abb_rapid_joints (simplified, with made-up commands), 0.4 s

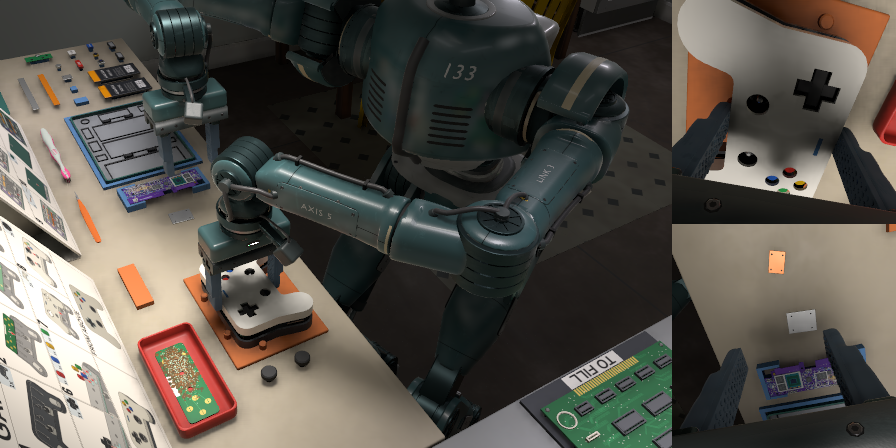R joints 105 65 -90 127 -77 97 -8, 349 -248 121, 0 -1 -100, 94 -34 0, 60. L joints 89 8 -88 86 90 -90 -31, 440 -47 46, -1 -4 -100, 94 -33 1, 77. Torso joints 244. Base. Camera 907 441 725, -62 -45 -64, -62 78 5
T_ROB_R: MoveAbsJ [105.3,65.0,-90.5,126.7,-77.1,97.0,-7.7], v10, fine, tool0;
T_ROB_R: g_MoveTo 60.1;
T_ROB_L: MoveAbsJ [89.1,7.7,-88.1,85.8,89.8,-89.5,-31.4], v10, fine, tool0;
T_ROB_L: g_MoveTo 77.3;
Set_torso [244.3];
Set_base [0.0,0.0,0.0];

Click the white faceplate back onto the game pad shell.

T_ROB_R: MoveAbsJ [105.1,65.3,-90.4,126.6,-76.9,96.7,-8.1], v10, fine, tool0;
T_ROB_R: g_MoveTo 60.6;
T_ROB_L: MoveAbsJ [88.1,8.1,-88.0,85.5,89.7,-88.7,-32.5], v20, fine, tool0;
T_ROB_L: g_MoveTo 67.4;
Set_base [-0.1,-0.1,0.0];
